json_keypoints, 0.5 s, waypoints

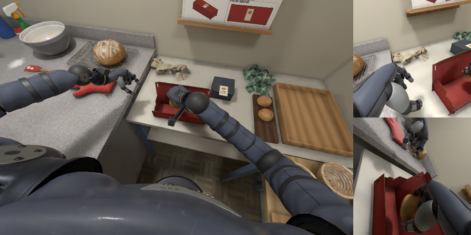R 492 108 121, 34 1 -94, 52 83 20, 37, tips 15 11 124, 15 83 125, 6 43 73, -10 40 65, -21 39 59. L 511 319 151, 6 -50 -86, -99 4 -9, 29, tips 15 -16 125, 15 -77 125, 6 -44 74, -10 -40 66, -21 -39 60. Base. Camera 116 16 635, 49 12 -86, 23 -97 0
{"right": {"points": [451.0, 106.5, 233.6, 477.1, 84.6, 115.1, 506.7, 131.6, 126.5], "thumb": [15.4, 11.2, 124.5], "index": [15.1, 82.6, 125.5], "middle": [6.1, 43.3, 73.2], "ring": [-9.7, 40.0, 65.4], "little": [-21.0, 39.2, 58.8]}, "left": {"points": [504.3, 379.1, 255.0, 486.6, 319.9, 149.2, 535.9, 317.8, 153.7], "thumb": [15.2, -16.0, 124.6], "index": [15.4, -77.3, 125.3], "middle": [6.1, -43.7, 74.2], "ring": [-9.7, -40.0, 66.0], "little": [-21.3, -39.0, 59.5]}, "base": [0.0, 0.0, 0.000]}

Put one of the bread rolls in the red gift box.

{"right": {"points": [446.1, 162.1, 222.7, 479.4, 141.8, 105.9, 506.9, 187.9, 118.8], "thumb": [15.5, 13.0, 124.4], "index": [15.1, 82.0, 125.4], "middle": [6.1, 43.3, 73.3], "ring": [-9.7, 39.9, 65.5], "little": [-20.7, 39.2, 58.8]}, "left": {"points": [504.2, 379.3, 254.9, 486.5, 320.0, 149.1, 535.8, 317.9, 153.7], "thumb": [15.3, -15.9, 124.6], "index": [15.4, -77.4, 125.3], "ring": [-9.8, -39.5, 66.0], "little": [-21.2, -39.1, 60.0]}}
